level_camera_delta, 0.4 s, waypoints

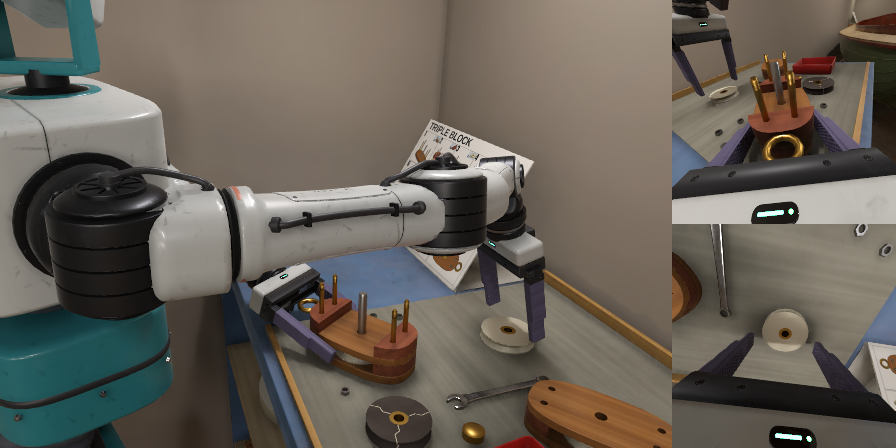R 308 495 811, 24 97 8, -33 0 94, 110. L 24 519 773, 77 31 -56, -59 0 -80, 98. Base. Camera 552, 0 38 93, 100 -1 0

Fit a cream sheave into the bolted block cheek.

R503531501500499499500 L500500500500500500490
